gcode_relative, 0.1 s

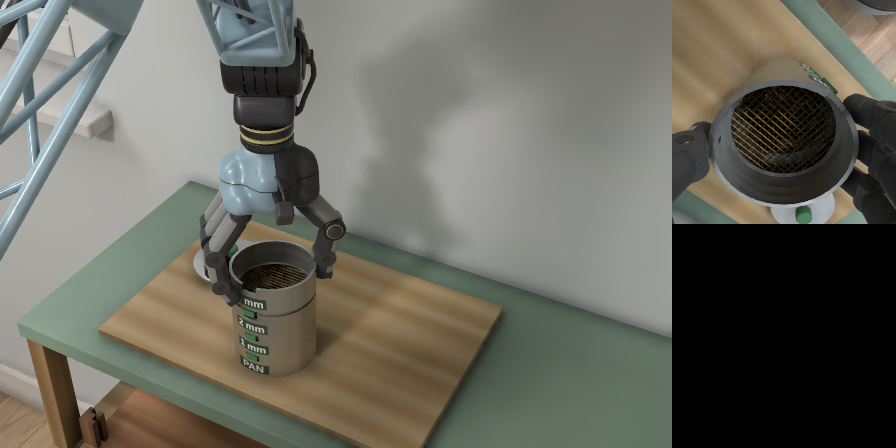R 666 144 143, -3 -4 -100, -79 62 0, 98, tips 0 -62 176, 30 52 178, 0 60 178, -30 53 178. Camera 69 -453 826, 62 52 -59, 65 -76 2

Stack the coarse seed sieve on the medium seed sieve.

G91 G1 X0.4 Y0.5 Z-0.3 A0.6 B-0.4 C0.0 S83.4
